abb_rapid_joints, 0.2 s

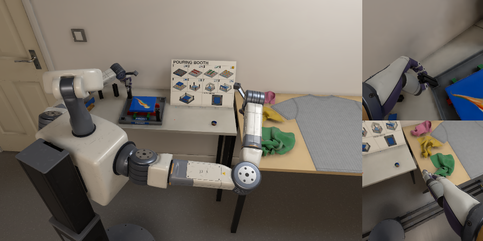R joints 76 70 -54 90 90 -90 50, 541 -391 1054, -24 48 -84, 85 -31 -42, 29, tips 55 104 74, 27 141 100, 4 153 102, -18 145 98, -40 123 85. L joints 66 41 -55 65 39 -70 46, 734 395 904, 2 1 -100, -90 -44 -3, 19, tips 15 -29 124, 24 -63 125, 7 -63 125, -10 -43 56, -22 -42 51. Torso joints 661. Base. Camera -362 -614 1846, 67 37 -65, 48 -88 -1
T_ROB_R: MoveAbsJ [75.6,69.6,-54.4,90.2,89.9,-90.4,50.4], vmax, fine, tool0;
T_ROB_R: g_MoveTo 28.7;
T_ROB_R: Set_thumb [55.2,103.6,74.2];
T_ROB_R: Set_index [26.6,141.2,100.0];
T_ROB_R: Set_middle [4.1,153.5,102.0];
T_ROB_R: Set_ring [-18.0,145.1,97.8];
T_ROB_R: Set_little [-39.5,122.5,84.9];
T_ROB_L: MoveAbsJ [65.6,40.9,-55.2,64.8,39.1,-69.6,45.7], vmax, fine, tool0;
T_ROB_L: g_MoveTo 18.7;
T_ROB_L: Set_thumb [15.2,-29.1,124.0];
T_ROB_L: Set_index [23.9,-62.6,125.1];
T_ROB_L: Set_middle [6.6,-62.9,125.0];
T_ROB_L: Set_ring [-9.9,-42.8,55.9];
T_ROB_L: Set_little [-21.8,-41.9,50.7];
Set_torso [660.5];
Set_base [0.0,0.0,0.0];

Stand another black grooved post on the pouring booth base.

T_ROB_R: Set_index [27.0,143.5,96.8];
T_ROB_R: Set_middle [4.1,152.6,102.8];
T_ROB_R: Set_ring [-18.1,145.2,97.9];
T_ROB_L: MoveAbsJ [65.2,40.8,-55.3,64.6,38.9,-69.1,45.9], vmax, fine, tool0;
T_ROB_L: g_MoveTo 4.1;
T_ROB_L: Set_thumb [16.9,-46.3,118.4];
T_ROB_L: Set_index [22.5,-54.8,122.1];
T_ROB_L: Set_middle [5.7,-55.1,121.6];
T_ROB_L: Set_ring [-10.0,-43.0,55.7];
T_ROB_L: Set_little [-21.2,-41.1,51.1];
Set_base [0.1,-0.2,0.0];
